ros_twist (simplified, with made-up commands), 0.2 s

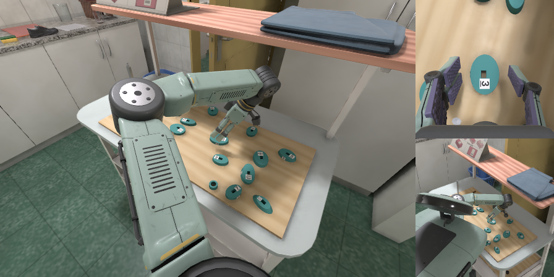R 771 93 72, 5 50 -87, 99 -11 0, 70. Base. Head 13 44. Camera 236 18 536, 71 16 -69, 22 -97 0

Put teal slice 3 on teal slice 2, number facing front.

twist: {linear: {x: 0.000, y: -0.001, z: -0.047}, angular: {x: 0.01, y: -0.02, z: 0.02}}
gripper: {position: 0.070}
cmd_vel: {linear: {x: 0.000, y: 0.000}, angular: {z: 0.00}}
head: {pan: 0.00, tilt: 0.00}
